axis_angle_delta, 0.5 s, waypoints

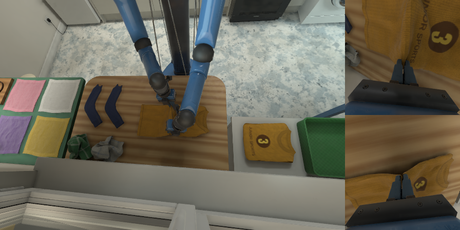R 486 -2 206, 11 17 -98, 1 98 17, 8. L 641 3 210, 3 -41 -91, 1 91 -41, 8. Base. Camera 821 124 1028, -31 -13 -94, -6 99 -12

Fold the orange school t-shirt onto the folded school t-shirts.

right position: -0.1 -0.2 3.8; rotation: 0.98 -0.21 -0.04 7.5; gripper: 0.7
left position: 0.1 0.0 3.5; rotation: 0.08 -0.89 0.45 0.6; gripper: 0.8
base: 0.0 0.0 0.0
